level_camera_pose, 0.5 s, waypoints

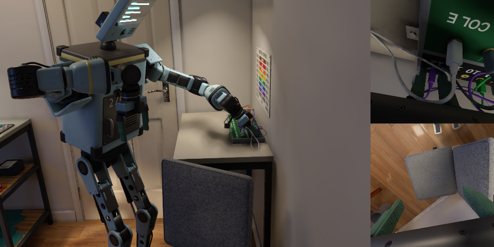R -201 390 1096, 0 100 0, 53 0 85, 110. L 322 590 1555, 65 76 -3, 4 0 100, 22. Base. Camera 637, -2 32 95, 100 6 0
R450598524500600500553500585110 L580648639565576497504500600022 B500500500

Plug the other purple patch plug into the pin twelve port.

L574637640564577498504500600022
